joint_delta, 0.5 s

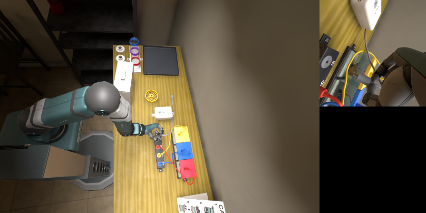R joints 88 49 130 -65 -75, 49 -526 924, -56 -68 -47, 79 -61 -5, 0, tips 17 37 106, 19 53 107, 7 45 63. Torso joints 718. Base. Camera -133 -382 1818, 39 -14 -91, -4 -99 14

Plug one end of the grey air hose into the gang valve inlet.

R498640455278458500t503517490i504485490m500500500 B500500500
